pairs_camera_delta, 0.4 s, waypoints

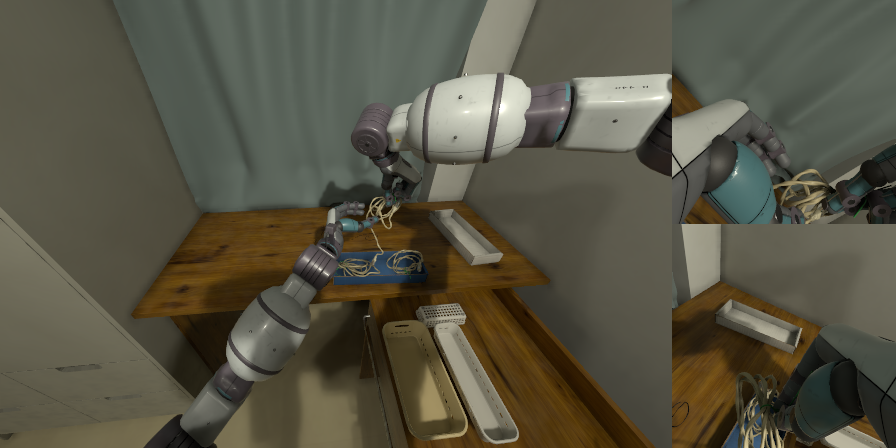R 170 -71 680, -11 67 73, 99 -1 15, 0, tips 18 50 153, 25 62 154, 9 56 79. L 91 -30 686, 87 -24 42, 49 51 -71, 50, tips 22 -23 153, 30 -93 155, 6 -94 154. Base. Head 0 36. Camera 751, 0 -81 -58

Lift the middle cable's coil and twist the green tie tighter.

R: position x=+0 y=+0 z=+0 thumb thumb_x=+7 thumb_y=+31 thumb_z=-14 index index_x=+5 index_y=-26 index_z=-13 middle middle_x=+0 middle_y=-1 middle_z=+0 | L: position x=+33 y=-9 z=+15 rotation rx=+0.1 ry=+0.0 rz=-0.1 grip=+1 thumb thumb_x=+0 thumb_y=+0 thumb_z=+0 | base forward=+0 left=+0 turn_left=+0.0
